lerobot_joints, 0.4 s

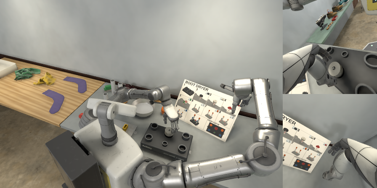R joints 94 68 -63 76 -100 80 -146, 721 -292 311, 0 0 -100, 100 -8 0, 69, tips 12 8 134, 26 93 135, 7 94 135, -11 43 71. L joints 65 38 -43 124 96 -80 -11, 480 -18 136, 0 0 -100, 24 97 0, 69, tips 12 -8 134, 26 -93 136, 7 -94 135, -11 -43 71. Torso joints 554. Base. Camera -201 -452 993, 57 56 -60, 70 -71 -1
{"right_j1.pos": 93.6, "right_j2.pos": 68.0, "right_j3.pos": -63.2, "right_j4.pos": 76.5, "right_j5.pos": -100.0, "right_j6.pos": 80.2, "right_j7.pos": -145.6, "right_grip.pos": 67, "right_thumb_x.pos": 11.6, "right_thumb_y.pos": 7.8, "right_thumb_z.pos": 134.0, "right_index_x.pos": 26.1, "right_index_y.pos": 93.4, "right_index_z.pos": 135.3, "right_middle_x.pos": 6.7, "right_middle_y.pos": 93.6, "right_middle_z.pos": 135.3, "right_ring_x.pos": -10.7, "right_ring_y.pos": 43.5, "right_ring_z.pos": 71.4, "left_j1.pos": 65.3, "left_j2.pos": 38.4, "left_j3.pos": -42.6, "left_j4.pos": 123.8, "left_j5.pos": 95.5, "left_j6.pos": -79.8, "left_j7.pos": -11.3, "left_grip.pos": 67, "left_thumb_x.pos": 11.6, "left_thumb_y.pos": -8.0, "left_thumb_z.pos": 134.0, "left_index_x.pos": 25.8, "left_index_y.pos": -93.3, "left_index_z.pos": 135.6, "left_middle_x.pos": 7.1, "left_middle_y.pos": -93.6, "left_middle_z.pos": 135.5, "left_ring_x.pos": -10.7, "left_ring_y.pos": -43.4, "left_ring_z.pos": 71.1, "t1.pos": 554.2, "forward.pos": 0.0, "left.pos": 0.0, "turn_left.pos": 0.0}

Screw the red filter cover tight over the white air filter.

{"right_j1.pos": 93.7, "right_j2.pos": 68.0, "right_j3.pos": -63.2, "right_j4.pos": 76.4, "right_j5.pos": -100.0, "right_j6.pos": 80.3, "right_j7.pos": -145.6, "right_grip.pos": 67, "right_thumb_x.pos": 11.9, "right_thumb_y.pos": 7.8, "right_thumb_z.pos": 134.0, "right_index_x.pos": 26.0, "right_index_y.pos": 93.5, "right_index_z.pos": 135.4, "right_middle_x.pos": 6.6, "right_middle_y.pos": 93.3, "right_middle_z.pos": 135.3, "right_ring_x.pos": -10.8, "right_ring_y.pos": 43.3, "right_ring_z.pos": 71.2, "left_j1.pos": 65.1, "left_j2.pos": 47.4, "left_j3.pos": -35.1, "left_j4.pos": 127.5, "left_j5.pos": 97.7, "left_j6.pos": -81.2, "left_j7.pos": -1.4, "left_grip.pos": 67, "left_thumb_x.pos": 12.1, "left_thumb_y.pos": -8.2, "left_thumb_z.pos": 134.0, "left_index_x.pos": 25.7, "left_index_y.pos": -93.5, "left_index_z.pos": 135.6, "left_middle_x.pos": 7.1, "left_middle_y.pos": -93.4, "left_middle_z.pos": 135.5, "left_ring_x.pos": -10.7, "left_ring_y.pos": -43.7, "left_ring_z.pos": 70.4, "t1.pos": 553.4, "forward.pos": 0.0, "left.pos": 0.0, "turn_left.pos": 0.0}
